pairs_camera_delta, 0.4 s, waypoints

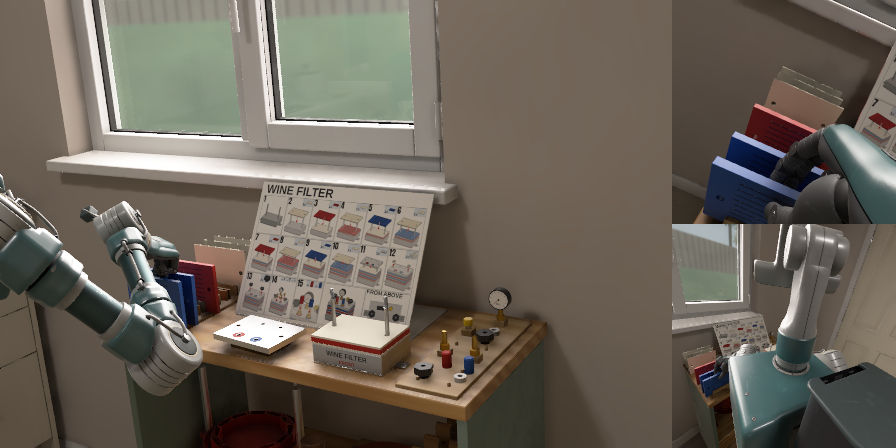R -386 119 1838, -10 84 53, 54 -40 74, 14, tips 15 32 125, 23 62 125, 6 60 125, -10 40 66, -22 39 60. Base. Camera 701, -7 -96 -27

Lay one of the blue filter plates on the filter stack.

position x=+1 y=+0 z=+1 rotation rx=-0.1 ry=+0.0 rz=+0.1 grip=-14 thumb thumb_x=+0 thumb_y=+3 thumb_z=-1 index index_x=+0 index_y=-10 index_z=+0 middle middle_x=+0 middle_y=-2 middle_z=+0 ring ring_x=+0 ring_y=+0 ring_z=+0 little little_x=+0 little_y=+0 little_z=+0
